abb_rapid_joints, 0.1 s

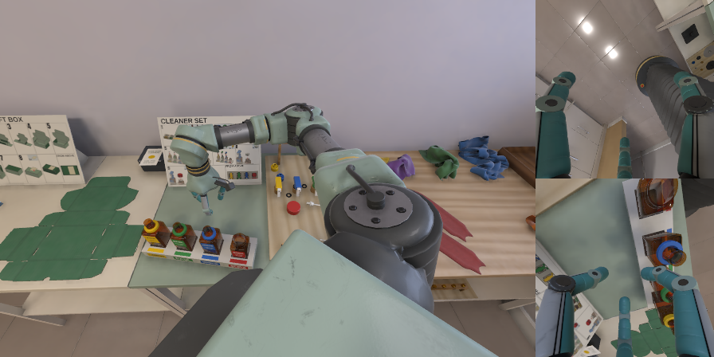R joints 67 50 -78 106 -139 108 124, 467 -267 179, 0 0 -100, 24 97 0, 53, tips 0 -35 146, 30 18 146, -30 17 146. L joints 132 86 -105 124 -127 142 -74, 304 430 419, 0 0 -100, 50 -87 0, 142, tips 0 82 147, 71 -41 147, -71 -41 147. Torso joints 496. Base. Head -52 47. Camera 74 -62 731, 41 -53 -74, -79 -61 0
T_ROB_R: MoveAbsJ [67.5,50.2,-77.6,106.4,-139.5,107.8,124.3], vmax, fine, tool0;
T_ROB_R: g_MoveTo 53.1;
T_ROB_R: Set_thumb [0.0,-34.8,146.4];
T_ROB_R: Set_index [29.6,17.6,146.2];
T_ROB_R: Set_middle [-29.9,17.1,146.1];
T_ROB_L: MoveAbsJ [131.8,85.6,-105.0,124.2,-127.2,142.1,-74.1], vmax, fine, tool0;
T_ROB_L: g_MoveTo 142.1;
T_ROB_L: Set_thumb [0.0,82.0,146.6];
T_ROB_L: Set_index [71.1,-41.0,146.5];
T_ROB_L: Set_middle [-71.1,-41.0,146.5];
Set_torso [496.4];
Set_base [0.0,0.0,0.0];
Set_head [-52.1,47.3];

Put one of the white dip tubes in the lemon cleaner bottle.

T_ROB_R: MoveAbsJ [64.1,53.6,-77.4,107.7,-139.8,104.2,123.2], vmax, fine, tool0;
T_ROB_R: g_MoveTo 53.6;
T_ROB_R: Set_index [29.7,17.7,146.2];
T_ROB_R: Set_middle [-30.0,17.2,146.0];
T_ROB_L: MoveAbsJ [131.7,85.6,-105.1,124.1,-127.2,142.0,-74.1], vmax, fine, tool0;
Set_base [0.1,0.0,0.0];
Set_head [-51.9,47.3];
